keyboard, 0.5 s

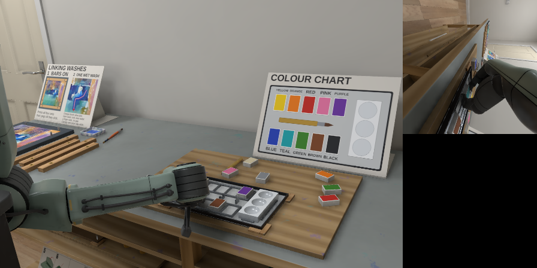R -61 494 899, 43 59 68, -84 -2 54, 14, tips 20 33 148, 21 77 150, 8 54 76, -13 52 68. Camera 1348, -3 33 94, 100 8 0

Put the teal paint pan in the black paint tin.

> k1 j1 z4 thumb -1 -8 1 index -1 7 1
